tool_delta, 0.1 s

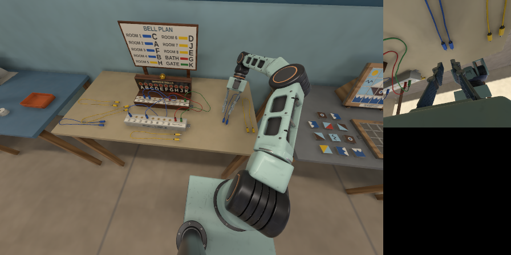R 214 590 510, -26 78 -57, 92 1 -40, 25. Base. Camera 687, 0 84 55, 100 0 0

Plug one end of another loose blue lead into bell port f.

R507501508499499500500 B500500500
